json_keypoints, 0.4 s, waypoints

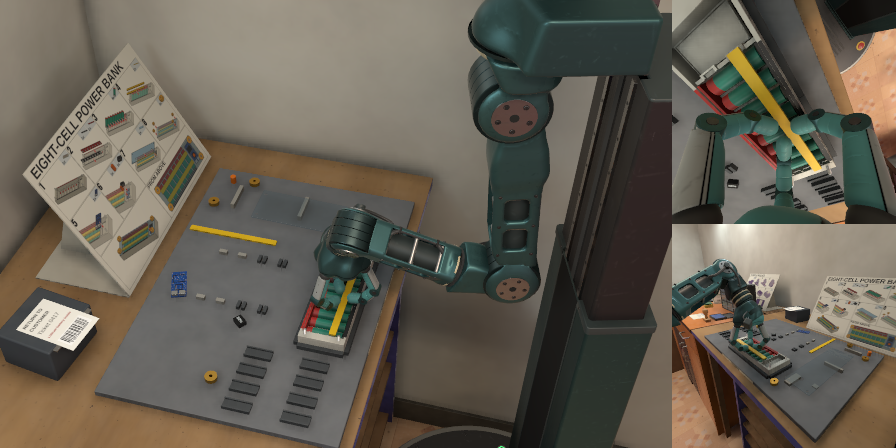R 304 -78 36, 0 0 -100, -21 98 0, 16, tips 0 -16 135, 15 9 136, -14 8 135. Base. Camera 345 1035 1267, -2 -73 -68, -100 3 0
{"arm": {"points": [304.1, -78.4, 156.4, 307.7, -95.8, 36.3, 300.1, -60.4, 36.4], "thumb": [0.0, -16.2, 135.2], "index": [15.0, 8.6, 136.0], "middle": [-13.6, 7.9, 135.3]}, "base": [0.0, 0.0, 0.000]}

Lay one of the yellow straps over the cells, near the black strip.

{"arm": {"points": [303.6, -77.9, 153.7, 306.8, -93.8, 33.7, 300.0, -61.3, 33.8], "thumb": [0.0, -15.5, 134.7], "index": [12.3, 7.1, 134.7], "middle": [-12.6, 6.9, 134.4]}, "base": [0.2, 0.0, 0.000]}
